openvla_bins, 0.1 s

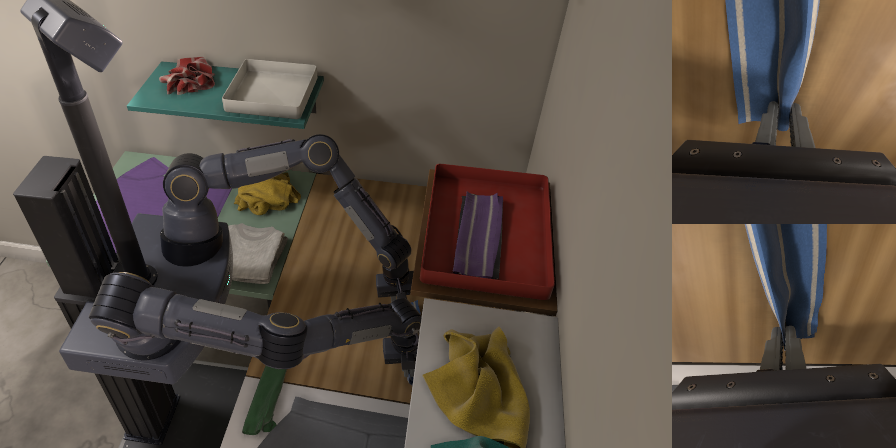R 184 370 1571, 14 71 69, 99 -9 -10, 3. L 178 230 1748, 13 71 69, -99 10 9, 13. Base. Camera 2154, -2 -71 -70

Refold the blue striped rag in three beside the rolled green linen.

128 128 128 128 128 128 2 128 128 128 129 129 127 12 128 128 128
